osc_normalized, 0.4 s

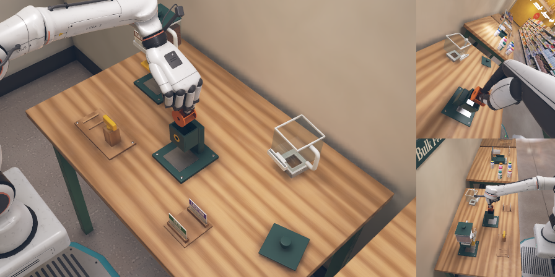R 594 -95 216, -1 0 -100, 3 -100 0, 0, tips 21 56 176, 23 76 178, 9 64 89, -15 61 79, -31 60 72. Base. Camera 14 -848 1169, 44 49 -75, 76 -65 1

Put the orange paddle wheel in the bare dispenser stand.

[0.001, -0.003, -0.036, 0.000, 0.000, 0.000, 1.00, 0.000, 0.000, 0.000, 0.000, 0.000, 0.000, 0.000, 0.000, 0.000, 0.000, 0.000, 0.000, 0.000, 0.000, 0.000, 0.000, 0.000, 0.000]
